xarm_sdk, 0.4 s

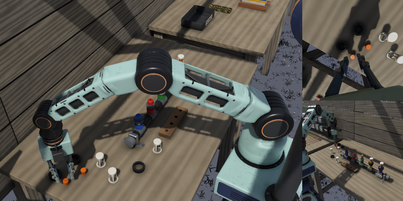R 571 326 54, 1 0 -100, -59 -81 0, 33. Base. Camera -74 765 1004, 41 -63 -65, -84 -54 -1
arm.set_servo_cartesian([570.8, 326.2, 54.0, -179.7, -0.2, -36.2])
arm.set_gripper_position(206)
base.move(0.0, 0.0, 0.0)

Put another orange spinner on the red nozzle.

arm.set_servo_cartesian([570.7, 326.1, 33.7, -179.7, -0.2, -36.3])
base.move(0.0, -0.1, 0.0)
